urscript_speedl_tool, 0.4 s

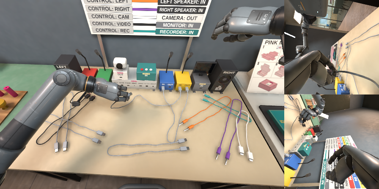R 268 207 427, 2 69 73, -93 -26 27, 11, tips 16 27 123, 25 65 124, 6 44 75, -13 41 66. L -73 433 356, 56 68 48, -79 26 56, 0, tips 11 -35 123, 24 -58 125, 6 -45 63, -14 -43 56. Base. Head 0 50. Camera 600, 0 77 64, 100 0 0

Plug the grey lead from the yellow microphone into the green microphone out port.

speedl(in_tool([0.000, 0.000, 0.000, 0.00, 0.00, 0.00]), a=5) # right
rq_move(227) # right
set_thumb([0.000, 0.000, 0.000]) # right
set_index([0.000, 0.000, 0.000]) # right
set_middle([0.000, 0.000, 0.000]) # right
set_ring([0.000, 0.000, 0.000]) # right
speedl(in_tool([-0.018, 0.176, 0.012, -0.48, -0.19, -0.48]), a=5) # left
rq_move(255) # left
set_thumb([-0.002, 0.000, 0.000]) # left
set_index([0.000, 0.005, -0.002]) # left
set_middle([0.000, 0.000, 0.000]) # left
set_ring([0.000, 0.000, 0.000]) # left
set_base([0.000, 0.000, 0.000])
set_head([0.00, 0.00])
